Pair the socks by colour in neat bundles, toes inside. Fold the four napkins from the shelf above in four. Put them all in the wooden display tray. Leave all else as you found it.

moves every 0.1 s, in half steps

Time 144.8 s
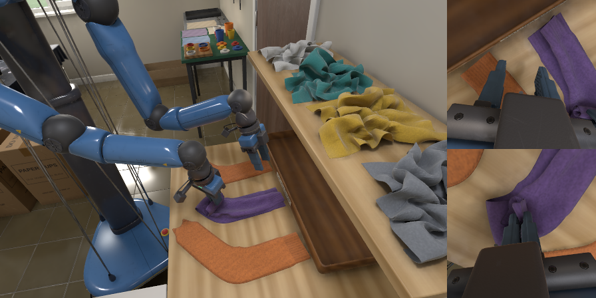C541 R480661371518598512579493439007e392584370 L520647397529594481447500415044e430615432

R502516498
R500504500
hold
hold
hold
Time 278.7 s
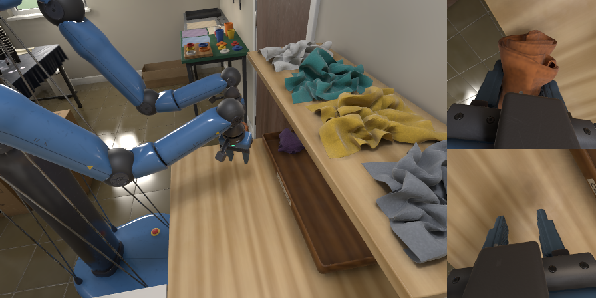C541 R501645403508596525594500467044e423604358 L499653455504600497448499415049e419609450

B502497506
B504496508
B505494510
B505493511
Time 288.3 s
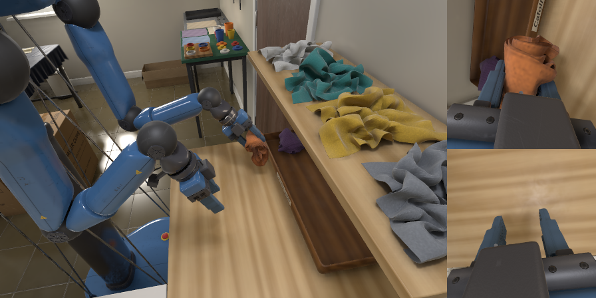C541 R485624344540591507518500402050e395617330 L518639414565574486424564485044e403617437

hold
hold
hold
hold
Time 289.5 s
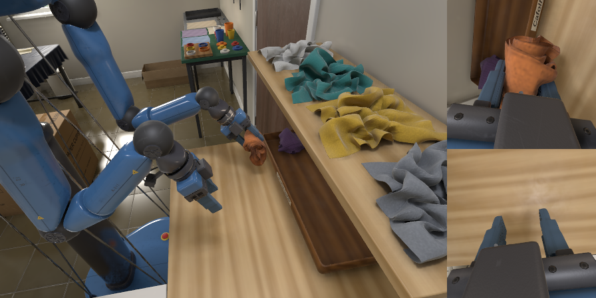C541 R483624344541591507518500402050e395617330 L516638414566574486425564485044e403617437

L569502500504500501500
L581502500504500501500
L583504500504500501500
L583504500506500501500
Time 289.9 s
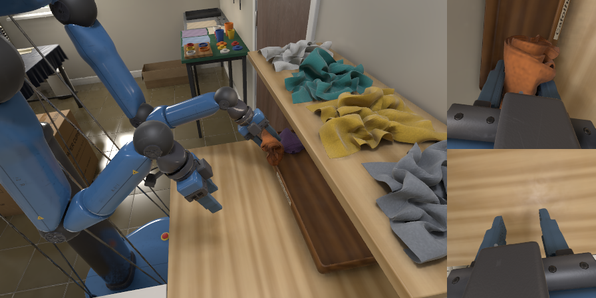C541 R483624344541591507518500402050e395617330 L533639413565575488424564487044e418614434

L581502500506500501500
L579502499504500501500
L575504501504500501500
L552514502503500508500
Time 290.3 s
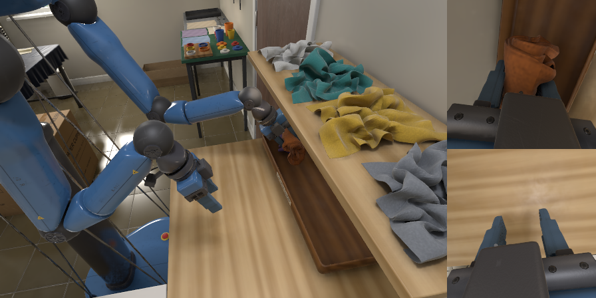C541 R483624344541591507518500402050e395617330 L551640413565576491424564489044e435607432

L528524502500500516500
L518530501497500520500
L518530501497498520500
L518530503497500520500
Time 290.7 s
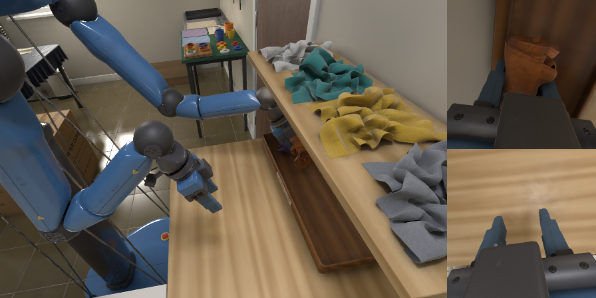C541 R483624344541591507518500402050e395617330 L557647413554584490416552488044e446600431

L516530502497500522500
L508530501497500522500
L500530500497500520500
L496532499497500520500
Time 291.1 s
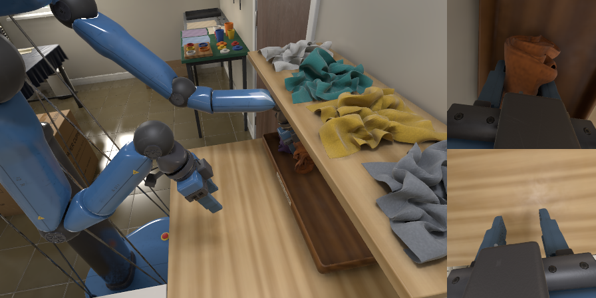C541 R483624344541591507518500402050e395617330 L559654414539591488408538487044e457591431

L494530499497500520500
L494526499498500514500
L496520499499500508500
L496518499499500506500
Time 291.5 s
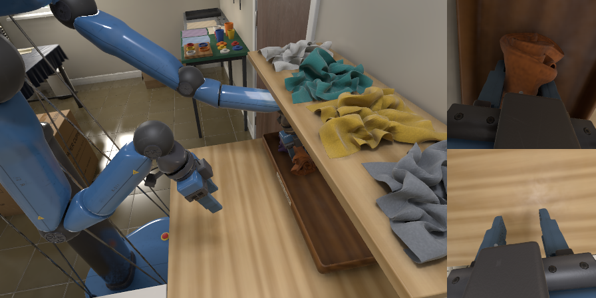C541 R483624344541591507518500402050e395617330 L558660413530595486405528487044e464583430

L494516499499500506500
L494510499
L500502500
hold
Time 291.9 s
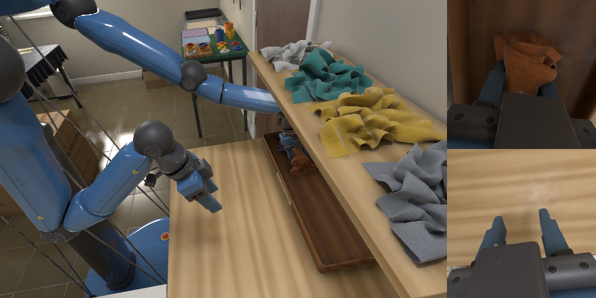C541 R483624344541591507518500402050e395617330 L557663413526595486404525487044e467579430

hold
hold
L498498500500500500512
L498498500500500500524
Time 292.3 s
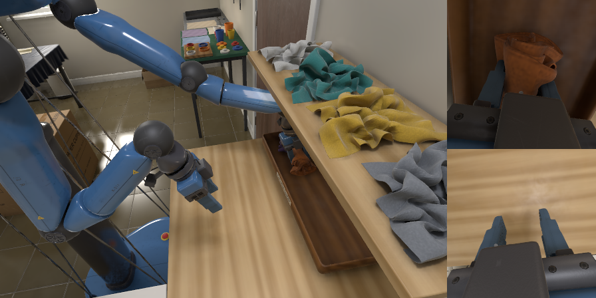C541 R483624344541591507518500402050e395617330 L557662413526595486404525487044e467579430

L498498500
L498498500500500500530
L498496500
L500494500500500500514
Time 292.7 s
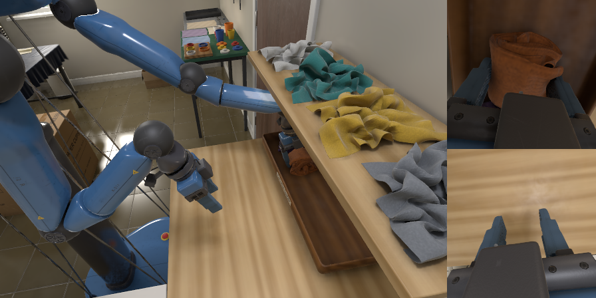C541 R483624344541591507518500402050e395617330 L557662413526595486404525487088e466581430

L500494500
L500492500
L496480501501500494500
L493466503502500488500
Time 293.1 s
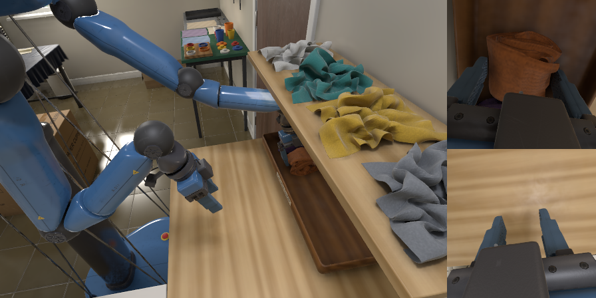C541 R483624344541591507519500402050e395617330 L556659413529595486405527487094e463584430

L490462503502500486500
L490458501502500484500
L492460501502500484500
L488462502502500486500
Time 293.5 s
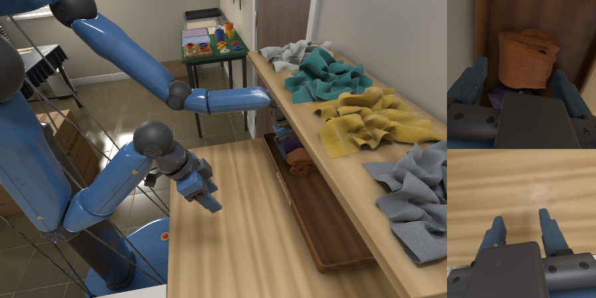C541 R483624344541591507519500402050e395617330 L554649414540591488409539487094e453595431

L467470503502500486500
L445480504502500488500
L435484505502500488500
L432484506502500488500
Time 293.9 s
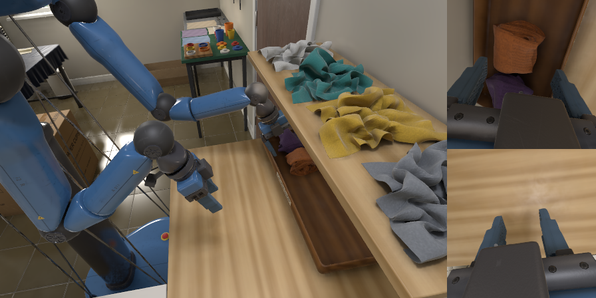C541 R483624344541591507519500402050e395617330 L542644415549587489413548488094e438606432

L434484507502500488500
L437484505499498490500
L440482507493486495500
L444482510486474502500
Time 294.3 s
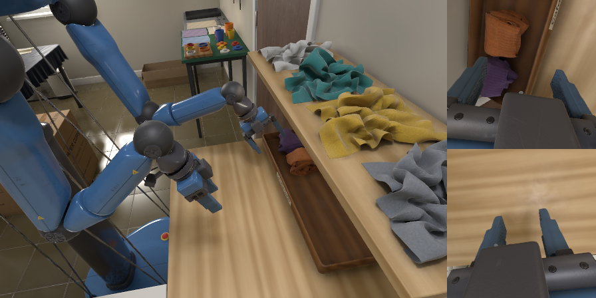C541 R483624344541591507519500402050e395617330 L528640417555583491417552480094e422613434

L444482510483470504500
L446480508483468504500
L446480508481468503500
L446480510481470505500
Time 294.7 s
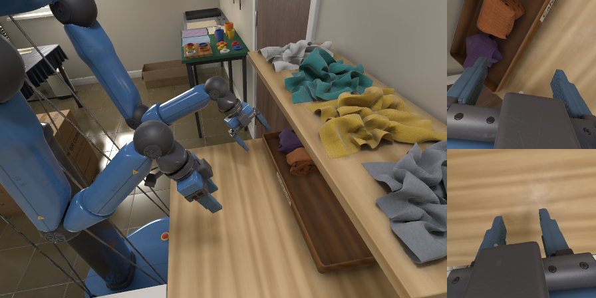C541 R483624344541591507519500402050e395617330 L516636419554584492424545453094e412616436

L444480512483470506500
L444480510483468504500
L446482508481468503500
L450482509483472504500
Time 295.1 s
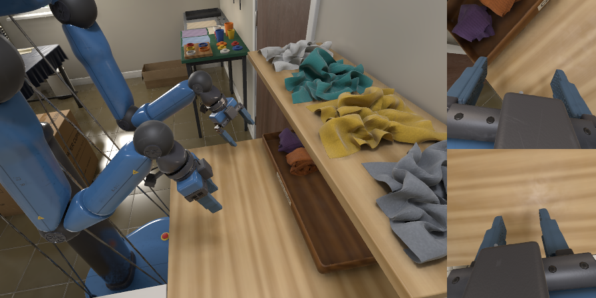C541 R483624344541591507519500402050e395617330 L504631421554584494437535431094e403617437

L469488506490482503500
hold
L500502500
hold
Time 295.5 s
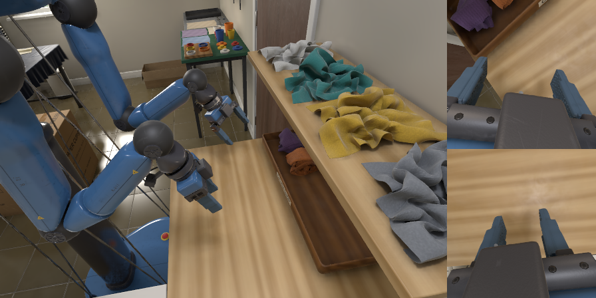C541 R483624344541591507518500402050e395617330 L501631422553584494440532426094e400618438

hold
hold
R500496500 L500496500
R500488500e500488500 L500486500e502488500
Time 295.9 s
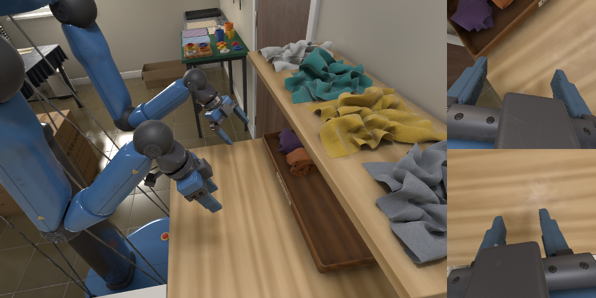C541 R483623344541591507519500402050e395617330 L501630422553584494440532427094e400618437

R500476500e498474500 L500474500e500474500
R500464500e500464500 L500464500e500464500
R498454500e506462501 L500454500e504460499
R500450500e508460501 L500450500e506460499
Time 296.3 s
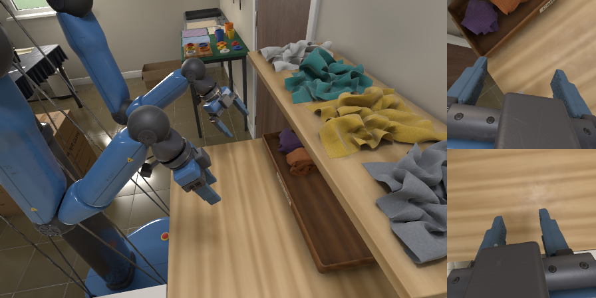C541 R483614344541591507518500402050e395610330 L501621422553584494440532427094e401610437

R500454500e506460501 L500454500e504460501
R500460500e500460500 L500462500e500460500
R500462500e498460500 L500464500e498460500
R500462500e498460500 L500460500e500460500
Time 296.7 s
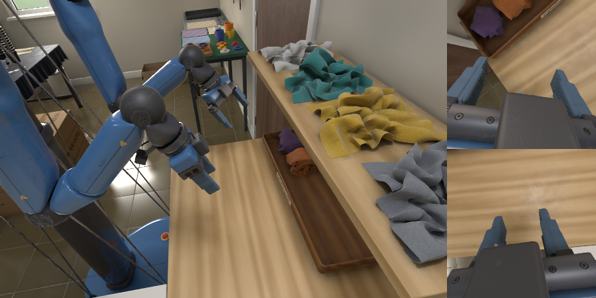C541 R483605344541591507518500402050e396601330 L501612422553584494440532427094e401601437

R500460500e500460500 L498458500e500460500
R500460500e500460500 L500460500e500460500
R500460500e498460500 L500462500e500460500
R500460500e500460500 L500460500e500460500
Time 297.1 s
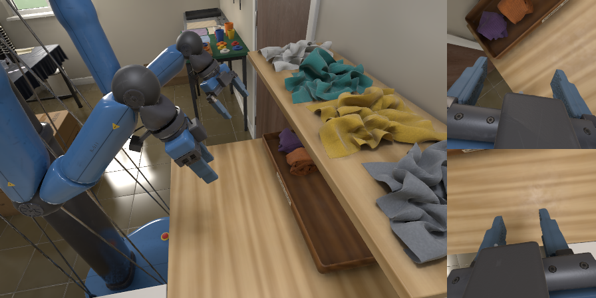C541 R483596344541591507518500402050e396592330 L501603422553584494440532427094e401592437

R500460500e500460500 L500460500e500460500
R500460500e500460500 L500460500e500460500
R500460500e498460500 L500460500e500460500
R500466500e494458499 L500464500e498460500
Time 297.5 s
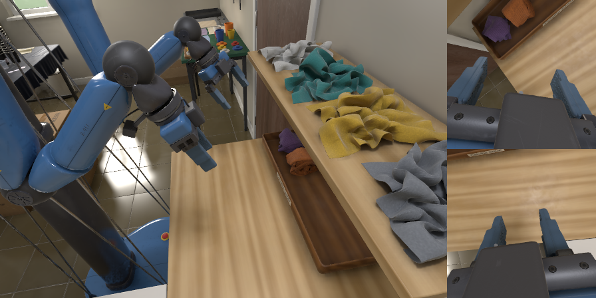C541 R483587344541591507518500402050e396583330 L501594422553584494440532427094e401583437

R498476500e488462498 L500476500e494464501
R498488500e492478499 L498490500e494480501
hold
hold
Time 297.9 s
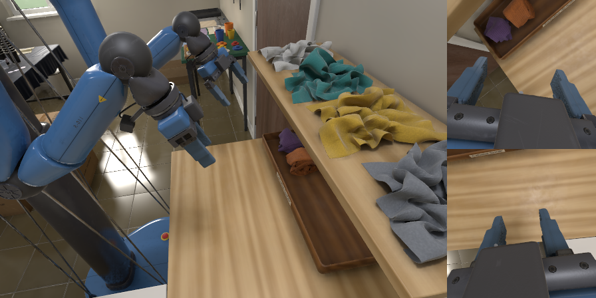C541 R483585344541591507518500402050e394578330 L501592422553584494440532427094e400579438

hold
hold
R524482503501500494500 L504476503492492499494
R548466507502498486500 L506454503482482495487
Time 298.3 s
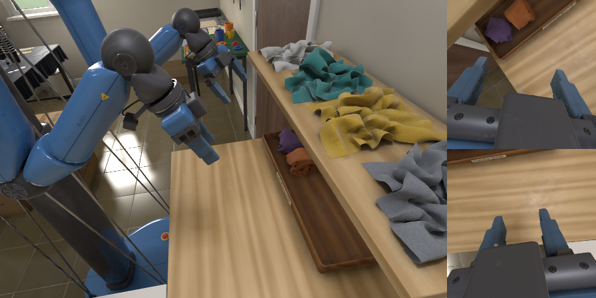C541 R487582345544589508519499402050e397578330 L501588422554584493444530423094e401579437

R558460506504498484500 L508448503479480495500
R558460506504498484500 L508448503478480497480
R557460508504498484500 L508448503479480495500
R555460508504498484500 L506448503479480495486
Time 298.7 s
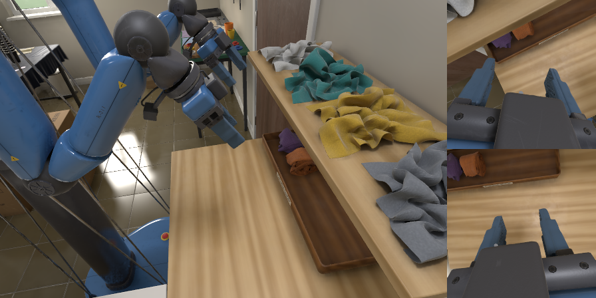C541 R500574346554583512520500402050e408579332 L503577422559580488458517411068e405578437

R554460506502498484500 L506448503479480495500
R554458506502498484500 L505446505479480495493
R555458508504498484500 L508448503478480497500
R553458508504498484497 L508448503480480495493
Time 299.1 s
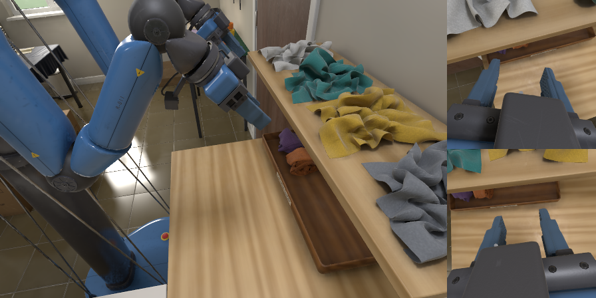C541 R512565348563576514522500402050e419578333 L504565423564576485473503404054e410577437

R537456507502498488500 L510446503489482494500
R521450509501498492500 L512446502495482495493
R515446510501498494500 L512446502499482494500
R513446508501498494493 L512446502501482494494
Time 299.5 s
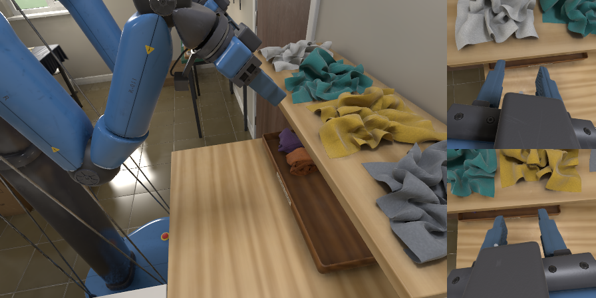C541 R517554350568572516523500403040e429576334 L507554424569572491487500401041e418576436

R513446508503498494500 L512446502499482494500
R513450510503500494500 L512450500499484494500
R509468505501500496500 L508470501501490496500
L502490500
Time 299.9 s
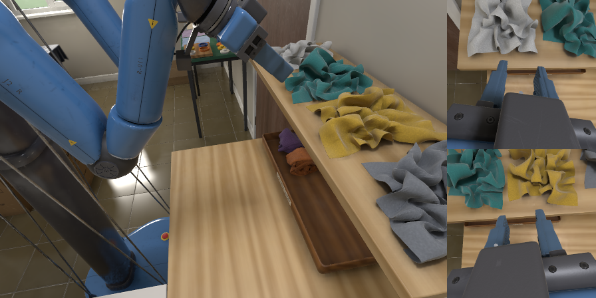C541 R520545351570569517524500403040e438574336 L509545424572570498497500400040e426573433

hold
hold
R500504542500496502500 L506506517500502502500
R502510583499494504500 L515514535499504504500
